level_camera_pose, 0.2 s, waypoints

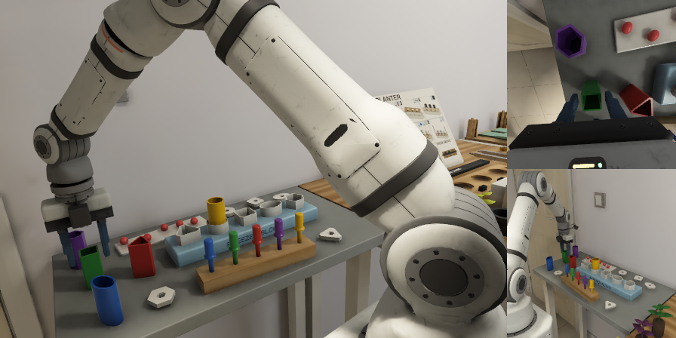R -339 340 578, 0 100 0, 87 0 50, 50. Base. Camera 409, -2 31 95, 100 6 0
R415585394500600500587500550050 B500500500

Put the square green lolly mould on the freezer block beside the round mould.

R415586395500600500586500550050
